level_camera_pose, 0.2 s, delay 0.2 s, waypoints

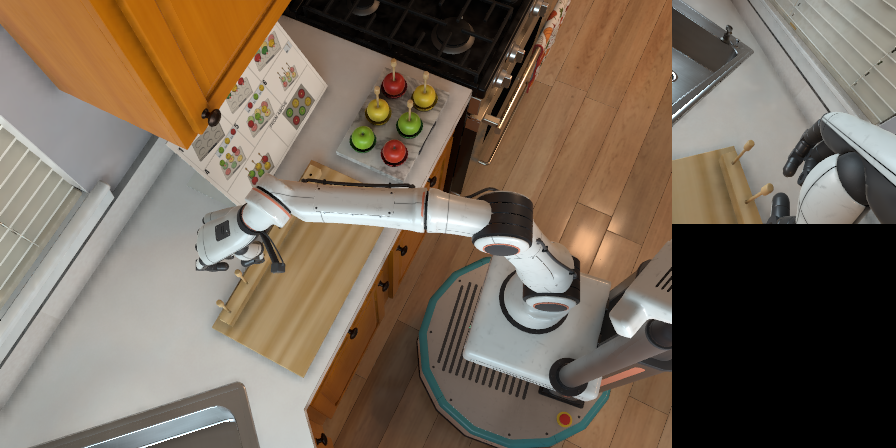R -327 1306 402, 1 100 0, -99 1 -16, 12, tips 24 43 154, 25 91 157, 9 62 105, -14 57 94, -30 56 84. Base. Camera 1460, -8 93 35, 100 8 0
R418826351501600500401501484012t500500500i500500500m500500500r500500500l500500500 B500500500

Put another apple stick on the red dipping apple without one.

R417831349499600500401499484013i500500501m500500499r500501499
